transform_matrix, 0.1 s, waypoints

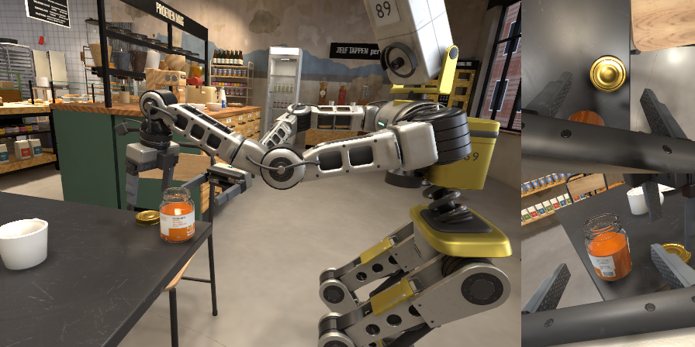R 521 220 78, 40 89 -22, 91 -41 -1, 104. L 642 242 72, 18 -5 -98, -28 -96 0, 88. Camera 269 824 310, 18 -95 -26, -98 -21 6
right matrix: 0.098 0.911 0.400 0.521 0.201 -0.412 0.889 0.220 0.975 -0.006 -0.223 0.078; gripper: 0.104
left matrix: 0.943 -0.276 0.184 0.642 -0.272 -0.961 -0.051 0.242 0.191 -0.002 -0.982 0.072; gripper: 0.088

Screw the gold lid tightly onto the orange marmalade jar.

right matrix: 0.097 0.911 0.400 0.521 0.202 -0.411 0.889 0.222 0.975 -0.005 -0.224 0.076
left matrix: 0.942 -0.277 0.190 0.642 -0.272 -0.961 -0.051 0.242 0.197 -0.004 -0.980 0.070; gripper: 0.089
